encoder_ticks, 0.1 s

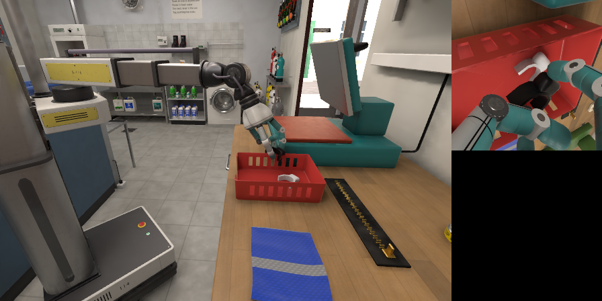R joints 61 132 132 -5 -61 20, 438 -727 967, 17 -46 -87, 14 -86 49, 47, tips 0 29 102, 29 14 147, -30 16 148. Torso joints 701. Camera -57 -1094 1247, 58 69 -42, 76 -65 -1
2737,132,132,1990,1357,2275,47,0,29,102,29,14,147,-30,16,148,701

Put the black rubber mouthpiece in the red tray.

2751,134,134,1963,1290,2309,33,0,29,102,21,13,145,-22,14,146,700
